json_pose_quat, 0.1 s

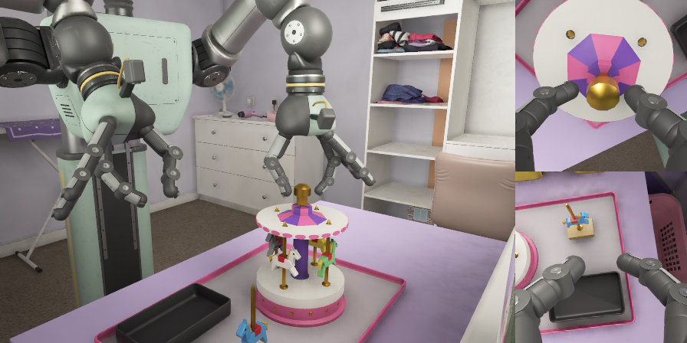R 542 -208 245, 64 4 -77, 6 -100 -1, 26, tips 0 -23 145, 23 101 131, 0 21 147, -23 101 131. L 585 37 211, 1 0 -100, -59 -81 -1, 38, tips 0 29 145, 23 -102 129, 0 -27 147, -23 -102 129. Camera 950 -429 373, -69 68 -23, 70 71 0
{"right": {"position": [0.542, -0.208, 0.245], "rotation": [0.014, -0.940, -0.025, -0.340], "gripper": 0.026, "thumb": [0.000, -0.023, 0.145], "index": [0.023, 0.101, 0.131], "middle": [0.000, 0.021, 0.147], "ring": [-0.023, 0.101, 0.131]}, "left": {"position": [0.585, 0.037, 0.211], "rotation": [0.004, -0.951, 0.309, -0.004], "gripper": 0.038, "thumb": [0.000, 0.029, 0.145], "index": [0.023, -0.102, 0.129], "middle": [0.000, -0.027, 0.147], "ring": [-0.023, -0.102, 0.129]}}

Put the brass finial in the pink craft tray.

{"right": {"index": [0.023, 0.103, 0.128], "ring": [-0.023, 0.103, 0.128]}, "left": {"rotation": [0.004, -0.945, 0.327, -0.004], "index": [0.023, -0.102, 0.130], "ring": [-0.023, -0.102, 0.130]}}
